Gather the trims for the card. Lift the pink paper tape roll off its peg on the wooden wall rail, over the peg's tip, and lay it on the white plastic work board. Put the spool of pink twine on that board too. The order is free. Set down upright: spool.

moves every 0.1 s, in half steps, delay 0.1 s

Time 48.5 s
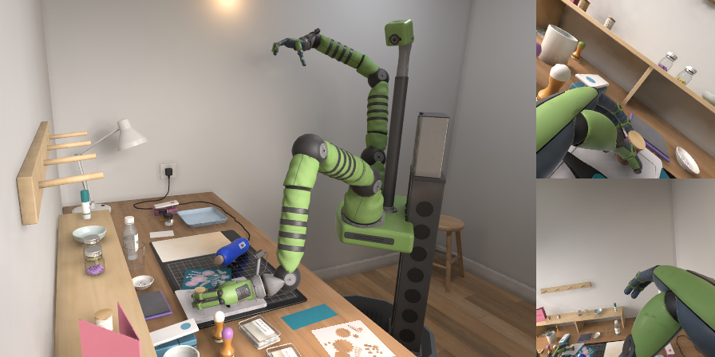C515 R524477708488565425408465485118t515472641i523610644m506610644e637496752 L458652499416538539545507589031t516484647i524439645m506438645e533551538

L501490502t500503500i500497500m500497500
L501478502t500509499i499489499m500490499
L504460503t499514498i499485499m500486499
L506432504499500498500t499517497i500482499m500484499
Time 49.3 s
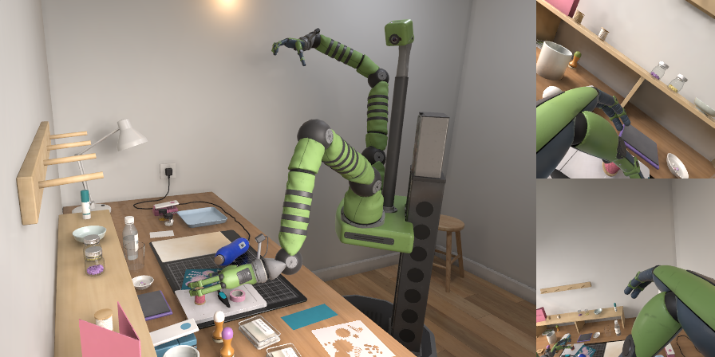C515 R524477708488565425408465485118t515472641i523610644m506610644e637496752 L460637500419544538545507589086t515510645i523409644m506409644e541533546

L542418538484502466500t500506498
L533440529487502473500t499504498
L523456520491500480500
L512476512
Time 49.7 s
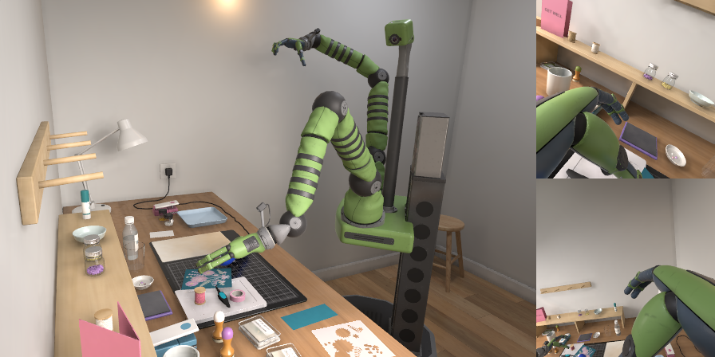C515 R524477708488565425408465485118t515472641i523610644m506610644e637496752 L467625506428561533546506588100t515517645i523402644m506402644e551517555

L507488506497500495500t500500499
L504496503
hold
hold
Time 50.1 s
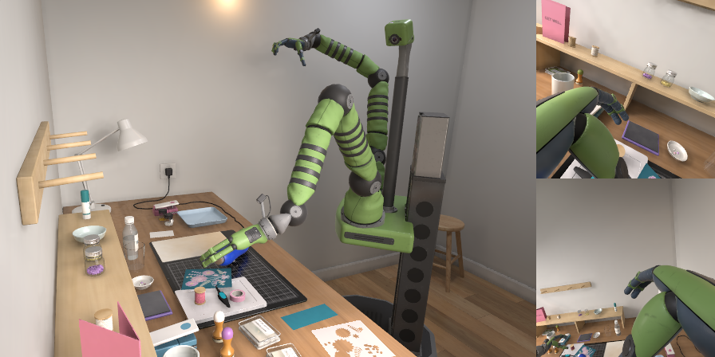C515 R524477708488565425408465485118t515472641i523610644m506610644e637496752 L468623507431565532547506588101t515518643i523402644m506402644e553515556

hold
hold
hold
hold
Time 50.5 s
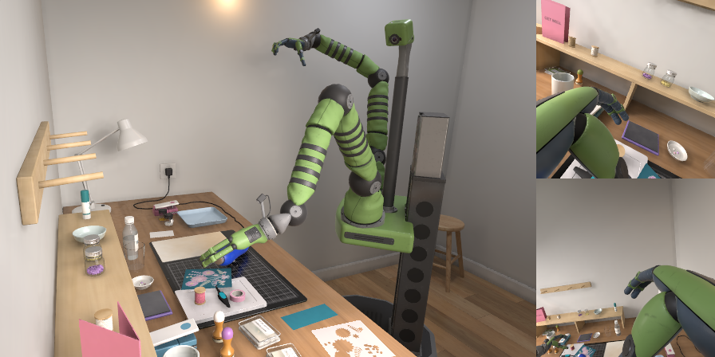C515 R524477708488565425408465485118t515472641i523610644m506610644e637496752 L468623507431565532547506588100t515517643i523402644m506402644e553515556

hold
hold
hold
hold
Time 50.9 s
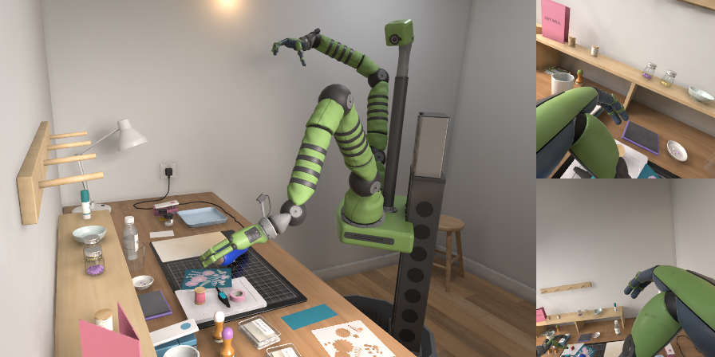C515 R524477708488565425408465485118t515472641i523610644m506610644e637496752 L468623507431565532547506588100t515517643i523402644m506402644e553515556

done
